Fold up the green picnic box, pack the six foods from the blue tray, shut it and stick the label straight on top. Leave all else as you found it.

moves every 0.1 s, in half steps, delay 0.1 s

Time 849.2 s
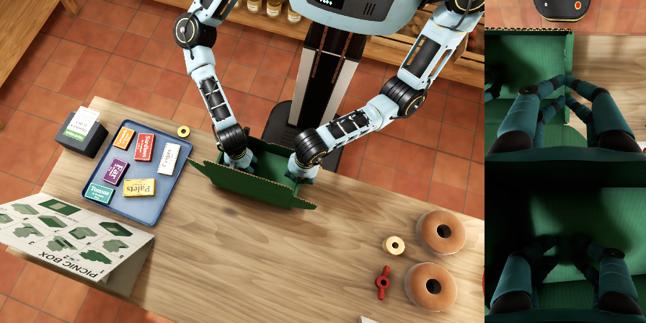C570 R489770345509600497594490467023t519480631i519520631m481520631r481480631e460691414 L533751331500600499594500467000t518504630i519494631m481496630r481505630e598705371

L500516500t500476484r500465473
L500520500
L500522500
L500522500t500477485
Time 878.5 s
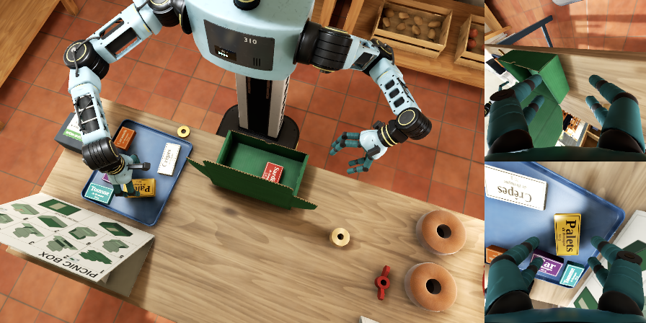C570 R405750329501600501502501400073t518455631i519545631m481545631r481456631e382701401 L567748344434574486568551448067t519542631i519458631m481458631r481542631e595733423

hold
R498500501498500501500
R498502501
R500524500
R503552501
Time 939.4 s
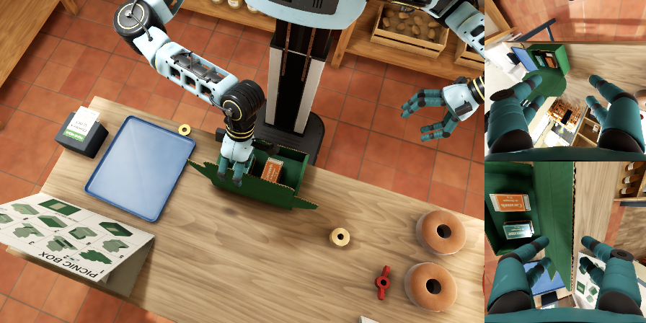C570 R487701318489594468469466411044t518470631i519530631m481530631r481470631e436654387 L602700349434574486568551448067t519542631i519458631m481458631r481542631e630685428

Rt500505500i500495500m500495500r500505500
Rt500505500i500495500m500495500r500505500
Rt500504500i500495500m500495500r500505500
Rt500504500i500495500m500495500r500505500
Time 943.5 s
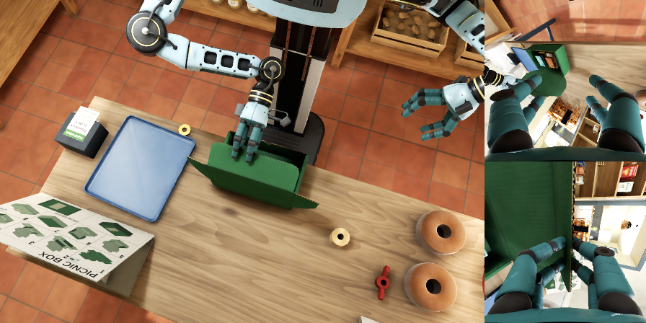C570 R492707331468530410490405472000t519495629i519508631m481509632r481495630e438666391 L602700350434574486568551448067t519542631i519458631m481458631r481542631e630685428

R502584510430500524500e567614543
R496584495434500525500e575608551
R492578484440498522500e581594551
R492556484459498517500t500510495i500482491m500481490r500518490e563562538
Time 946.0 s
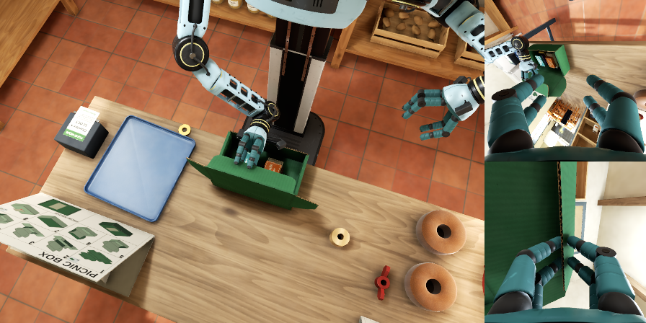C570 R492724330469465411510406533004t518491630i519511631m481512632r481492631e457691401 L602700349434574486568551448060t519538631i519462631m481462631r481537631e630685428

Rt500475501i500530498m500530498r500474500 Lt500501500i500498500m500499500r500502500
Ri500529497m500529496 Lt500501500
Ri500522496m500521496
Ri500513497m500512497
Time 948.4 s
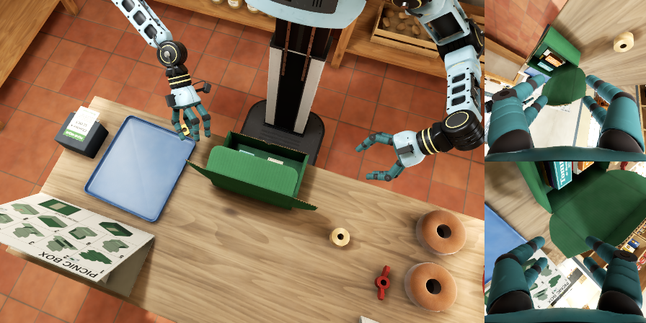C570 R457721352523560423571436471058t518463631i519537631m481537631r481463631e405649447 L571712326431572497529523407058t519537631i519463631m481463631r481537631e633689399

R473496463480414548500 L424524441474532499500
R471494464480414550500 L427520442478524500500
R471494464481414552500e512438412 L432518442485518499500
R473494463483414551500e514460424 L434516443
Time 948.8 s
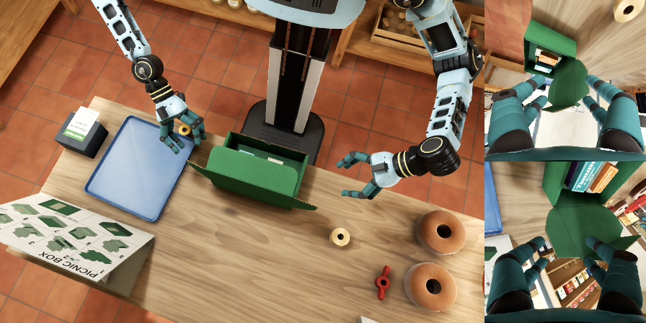C570 R453720345543560433589457519058t518463631i519537631m481537631r481463631e405640437 L558717316431572500509509401058t519537631i519463631m481463631r481537631e628690384

R477498466485416551500e512490442 L439512446494504500500
R478498470487426545500e512506451 L448508453
R483500477488440537500e509510462 L459506464
R489498487493464522500e506508476 L475502479
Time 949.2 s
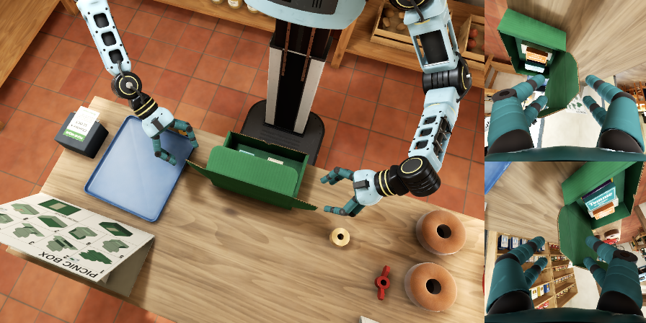C570 R449720339554568450576486563058t518463631i519537631m481537631r481463631e407636427 L547719306431572501504505400058t519537631i519463631m481463631r481537631e620691374

hold
hold
hold
hold
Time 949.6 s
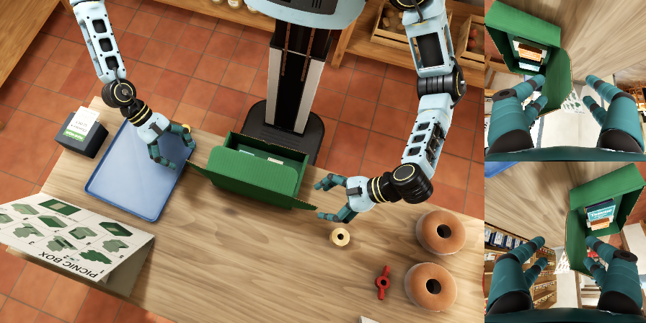C570 R447720337555572457566495575058t518463631i519537631m481537631r481463631e408636424 L544720303431572500505505400058t519537631i519463631m481463631r481537631e617692371

hold
hold
R503500501
hold
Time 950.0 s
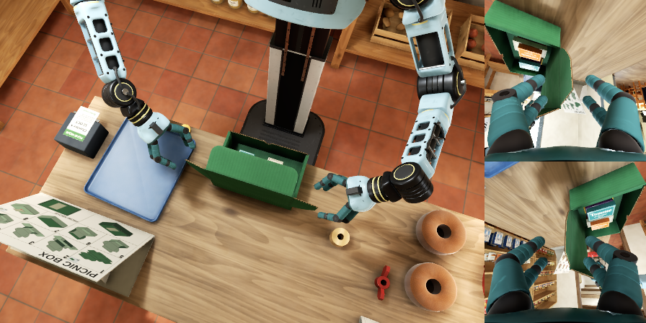C570 R448720337555572457566495575058t518463631i519537631m481537631r481463631e408636424 L544720303431572500505505400058t519537631i519463631m481463631r481537631e617692371

hold
R503500501
hold
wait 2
R504500505497510499500 L494506502
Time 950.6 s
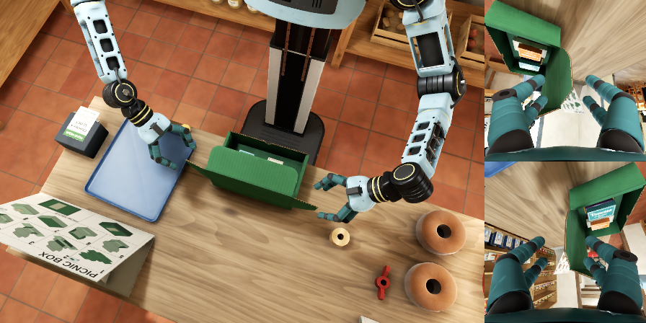C570 R448720337555572457566495575058t518463631i519537631m481537631r481463631e408637423 L544720303431572500505505400058t519537631i519463631m481463631r481537631e617692371

R508502510495520498500 L488512502502500499500
R509502514492530495500 L481518501
R512504515491534493500 L478520500502500499500
R512504515491538493500 L478520500502500499500
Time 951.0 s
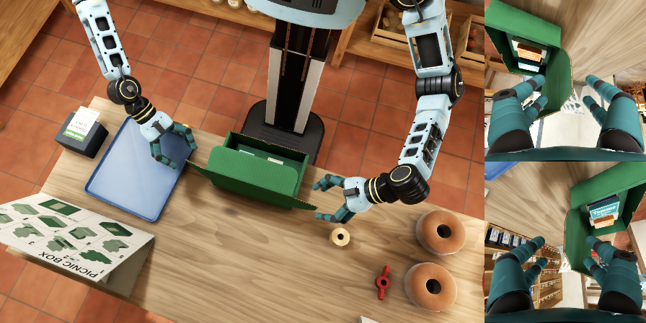C570 R449720338551570450573496569058t518463631i519537631m481537631r481463631e407636426 L543721303431572501505505400058t519537631i519463631m481463631r481537631e615692371

R514506514491538493500 L478522500502500499500
R514506514491538493500 L478522500502500499500
R514506516491538493500 L478522500504500499500
R512504515491536493500 L478520500
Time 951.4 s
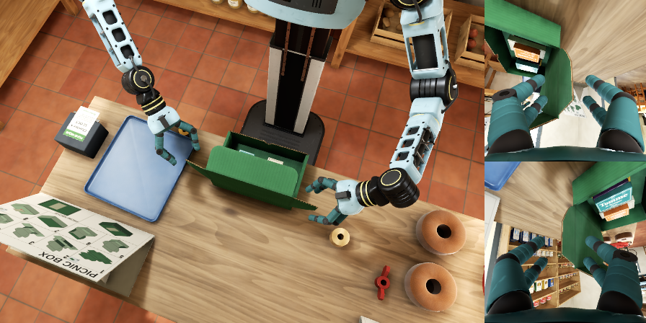C570 R450721339542565437586495551058t518463631i519537631m481537631r481463631e406637430 L539725303431573502505507400058t519537631i519463631m481463631r481537631e612693369

R511504513492532495500 L481518501
R508504510494522496500 L488512502
L494506502
hold
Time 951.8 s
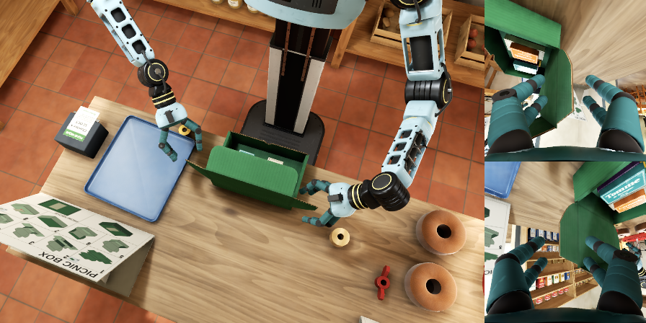C570 R452722341531561427594494535058t518463631i519537631m481537631r481463631e406638431 L535729302432573503504508400058t519537631i519463631m481463631r481537631e609694368

hold
R501498502
hold
R504504494
R512518481
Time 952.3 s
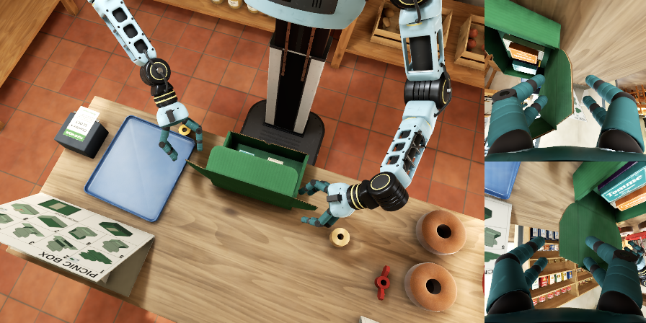C570 R452722341530560426594494533058t518463631i519537631m481537631r481463631e406638431 L535729302432573503505508400058t519537631i519463631m481463631r481537631e609694368

R520530467e510532458 Le497500497
R523536457
R521532464
R513518478
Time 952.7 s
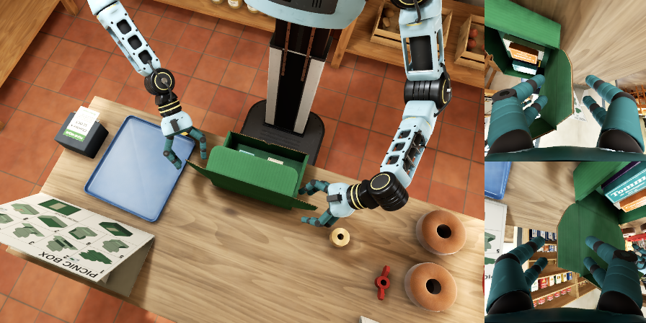C570 R455727336530560426594494534058t518463631i519537631m481537631r481463631e407642426 L535729302432573503505508400058t519537631i519463631m481463631r481537631e609694368

hold
hold
hold
hold
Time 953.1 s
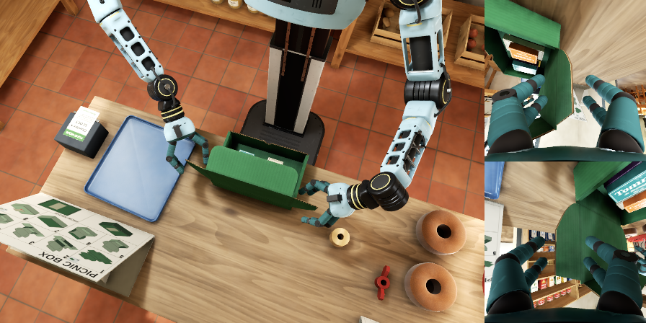C570 R456729334530560426594494533058t518463631i519537631m481537631r481463631e408645422 L535729302432573503505508400058t519537631i519463631m481463631r481537631e609694368

Rt500505500i500495500m500495500r500505500 Lt500495500i500505500m500505500r500495500
hold
Rt500505500i500495500m500495500r500505500 Lt500495500i500505500m500505500r500495500
Rt500505500i500495500m500495500r500505500 Lt500495500i500505500m500505500r500495500
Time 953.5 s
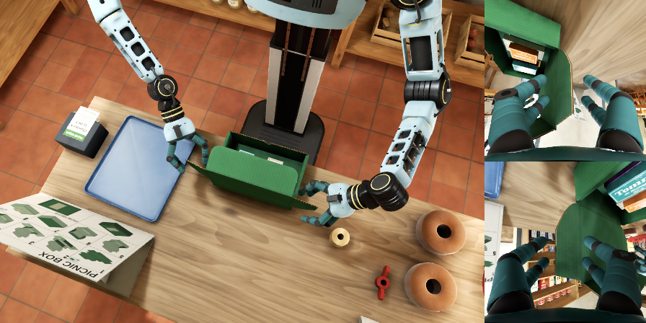C570 R456729333530560426594494533050t518467631i519534631m481534631r481467631e408645422 L535729302432573503505508400050t519533631i519467631m481467631r481533631e609694368

Rt500505500i500495500m500495500r500505500 Lt500495500i500505500m500505500r500495500
Rt500505500i500495500m500495500r500505500 Lt500495500i500505500m500505500r500495500
Rt500505500i500495500m500495500r500505500 Lt500495500i500505500m500505500r500495500
Rt500506500i500495500m500495500r500505500 Lt500495500i500504500m500505500r500495500
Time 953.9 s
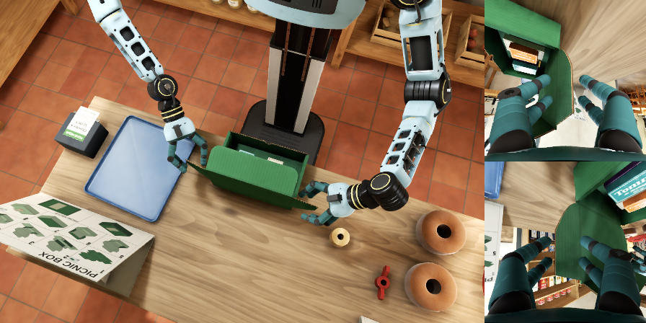C570 R456729334530560426594494533039t518473631i519528631m481529631r481472631e408645422 L535729302432573503505508400039t519527631i519472631m481472631r481528631e609694368

Rt500506500i500494500m500495500r500505500 Lt500495500i500504500m500505500r500495500
Rt500506500i500494500m500495500r500505500 Lt500495500i500504500m500505500r500495500
Rt500506500i500494500m500495500r500505500 Lt500495500i500504500m500505500r500495500
Rt500506500i500494500m500495500r500505500 Lt500495500i500504500m500505500r500495500
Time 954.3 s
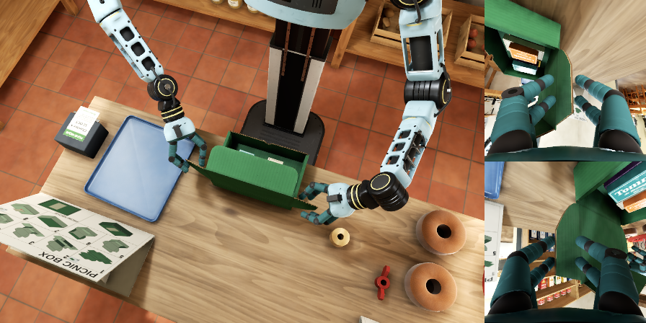C570 R456729334530560426594494533026t518480631i519522631m481523631r481477631e408645422 L535729302432573503505508400028t519521631i519476631m481478631r481522631e609694368

Rt500501500i500494500m500495500r500505500 Lt500495500i500504500m500505500r500495500
Ri500494500m500495500r500505500 Lt500495500i500504500m500505500r500495500
Ri500494500m500501500r500505500 Lt500495500i500504500m500505500r500496500
Ri500494500r500505500 Lt500495500i500504500m500505500r500496500
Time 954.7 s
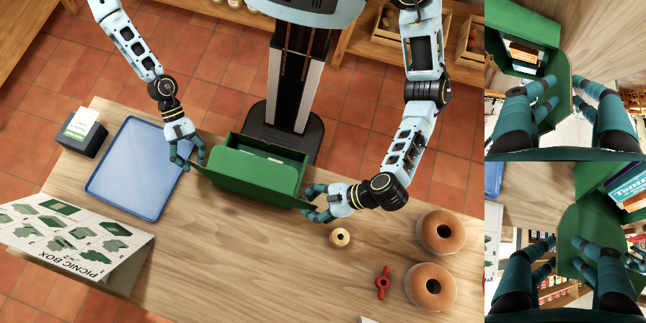C570 R456729334530560426594494533018t518481632i519515631m481519631r481483631e408645422 L535729302432573503505508400018t519515631i519481631m481483631r481517631e609694368

Ri500494500r500505500 Lt500495500i500504500m500505500r500496500
Ri500494500r500505500 Lt500501500i500504500m500499500r500496500
Ri500494500r500505500 Li500499500r500496500
Ri500495500r500505500 Lm500499499r500496500
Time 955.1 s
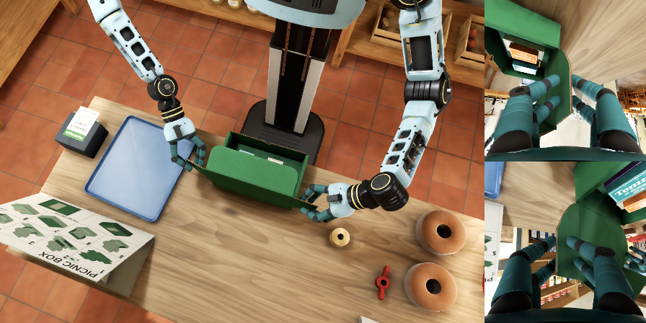C570 R456729333530560426594494533011t518481632i519509631m481521631r481489631e408645422 L535729302432573503505508400011t519513631i519485631m481484632r481512631e609694368

Rr500505500 Lr500496500
Rr500505500 Lr500496500
Rt500504499i500495498m500495499r500503499 Lr500495500
Rt500508497i500490495m500489497r500508496
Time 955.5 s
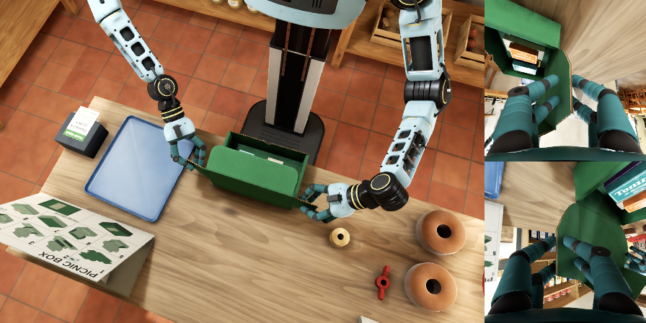C570 R456729334530560426594494533007t518481632i519505631m481521631r481494631e408645422 L535729302432573503505508400015t519514631i519483631m481483631r481508631e609694368

Rt500511496i500487493m500485495r500511494 Lt500496499i500506499m500506499r500495498
Rt500507497i500491495m500491497r500507496 Lt500492497i500512496m500512496r500491495
Rt500507497i500490494m500491496r500507496 Lt500489495i500516493m500517493r500487492
Rt500508498i500489494m500491497 Lt500491496i500512495r500489494
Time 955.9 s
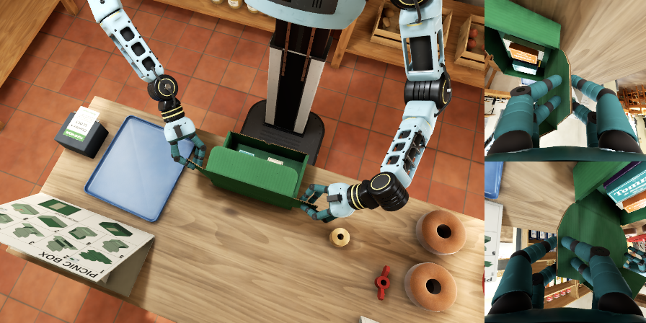C570 R456729334530560426594494534001t518485630i519502630m481516630r481497629e408645422 L535729302432573503505508400004t519510630i519490629m481486630r481503629e609694368

Rt500507498i500488494r500508495 Lm500516493r500489494
Rt500508497i500487492m500490496r500510494 Li500506498
Ri500486492 Lt500494498
Rt500508497
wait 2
R507496506503506501500 L504498511499480498500
R510496509506512504500 L506498521500458496500
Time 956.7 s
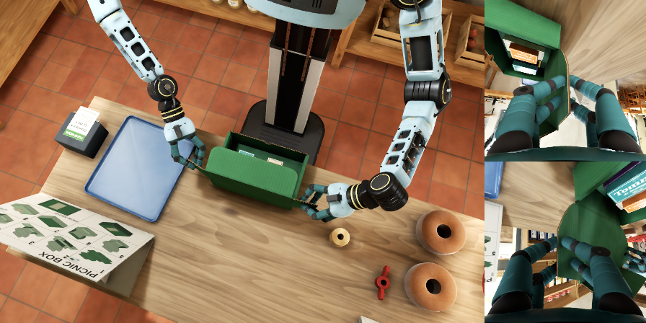C570 R456729333531560426594494534001t518485630i519502630m481515629r481497629e408645422 L535729302432573503504508400000t519508629i519493628m481487630r481502629e609694368

R514496516510520505500e512470468 L505496537500434494500e532524575
R520494518514526508500e515472465 L502496544497422493500e523530590
R525494521517532506500e518478461 L495496551497414493500e504536597
R530494519520538508500e520488456 L487496552496414495500e479540593
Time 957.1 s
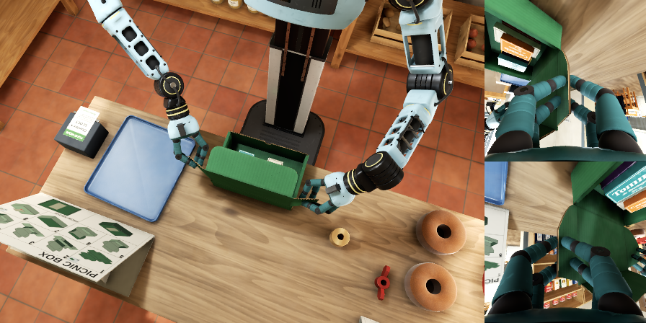C570 R457729335522564427597494525000t518485630i519502629m481515629r481497629e409641418 L536729306437575482534507406000t518509630i519494628m481487630r481502629e614697379

R536496516522544507500e522506451 L478496551496416495500e450544589
R544496514522550507500i500488494m500493498e529526446 L471496547496416495500
R551498511517560506500e536546437 L466498545494416496500i500506497r500489495
R555500509508568505500m500496500r500511494e557556419 L462500542492418496500m500512495
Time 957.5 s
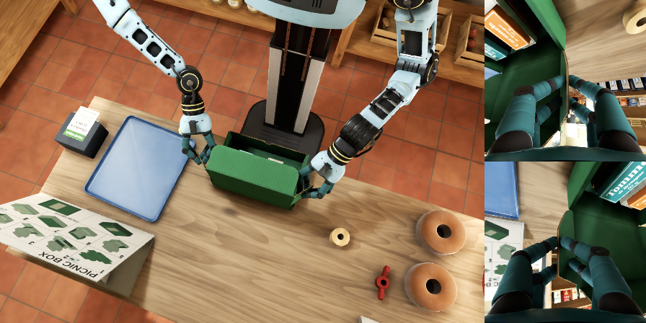C570 R462728338503572431600496500000t519485630i519501629m481512628r481497629e413641412 L534728313455577454574503433000t519508629i519493628m481489629r481504629e608704394

R555502509498568507500 L464502541487426500500
R552506513488560509500i500487492m500498500r500513493 L470506539482436504500
R543514524472540510500 L484516544470458511500i500508496m500509496r500486493
R536524538458522514500 L500526551457476516500m500508496
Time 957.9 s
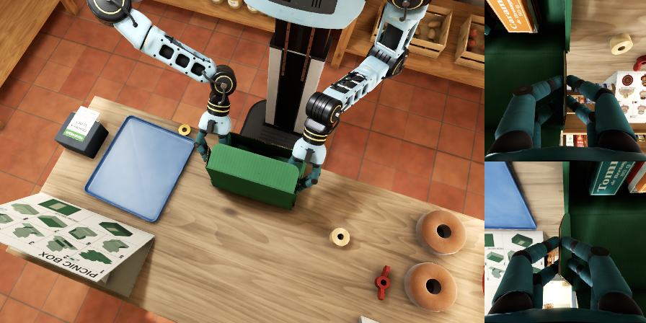C570 R469729339475573437593500464000t518487630i519502630m481511628r481495629e422650399 L529728318480573435596500471000t519507629i519492628m481492629r481506631e593709406

R528534547449508517500i500486492m500499500r500513494 L508534557449492517500t500496498
R526538548445502518500e548600501 L512540555445498518500r500484492
R525542544445500518500e544612520 L511544552447502518500r500484491
R522546541447500518500r500514493e544616537 L509548548449504517500r500483491e527474554
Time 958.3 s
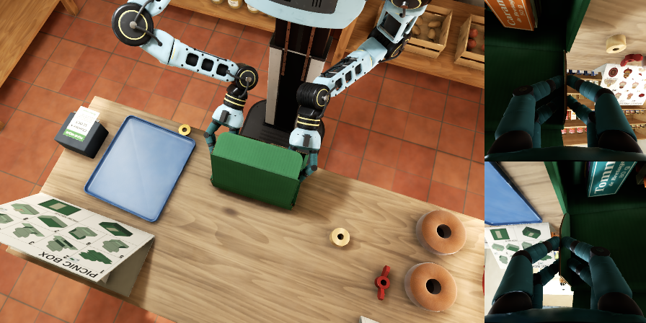C570 R473733346463552423589497454000t518487630i519502630m481510628r481494630e430663396 L530732325484552416598503482000t519507629i519493628m481491629r481505630e598705421

R518548536451500518500t500505498m500494497e544610543 L505552543452504516500r500484491
R516548532453498517500e549598546 L504552539454504515500r500485492
R514546527455498517500e551588545 L504552533457504516500
R515544522457498516500e554578546 L503550526457504516500t500496499m500508497
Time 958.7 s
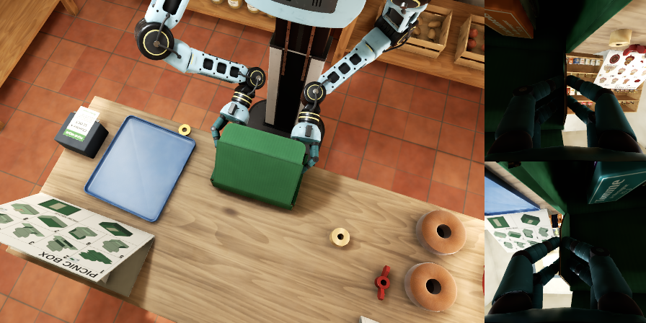C570 R475739351458524413589492455000t518487630i519502630m481509628r481494630e437681402 L532739332480524405598506481000t518507629i519493628m481491629r481506630e602702427

R511538517464498513500m500497498e550564541 L501544521464504513500i500509496m500507497
R509530514472498510500r500515492e540548534 L499534515471504509500
R507518508 L500524511482504504500
R507510506493498505500m500498499r500516492 L498514507
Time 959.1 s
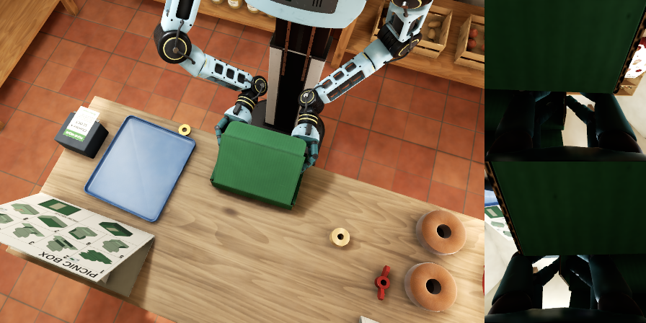C570 R476746354457501410590489457000t518487630i519502630m481508627r481493630e445692409 L533745335478501402597510478000t518507629i519492628m481491629r481506630e603705418

Lr500484491
R505500502
hold
hold
Rr500516491 Lt500498499i500505498m500504499r500492496
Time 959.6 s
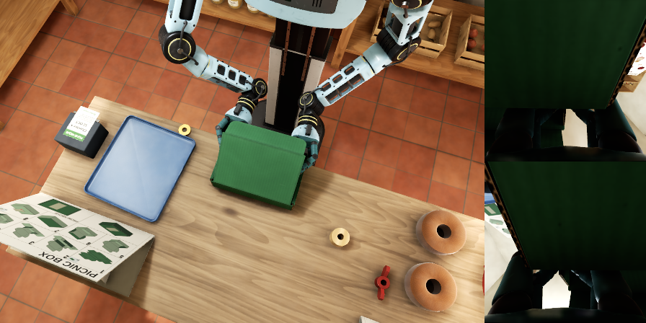C570 R477747355458497409590489458000t518487630i519502630m481508627r481493630e447694410 L533746335477497403597510477000t518507629i519492628m481491629r481506630e603705416

Lt500501500i500501500m500499500r500500501
Lt500502500i500498500m500498500r500502500
Lt500504500i500496500m500496500r500504500
Rr500517491 Lt500511500i500487501m500489501r500514499
Ri500487492 Lt500526500i500475502m500476501r500528498
Rt500504499i500487493 Lt500528499i500480502m500480501r500527498
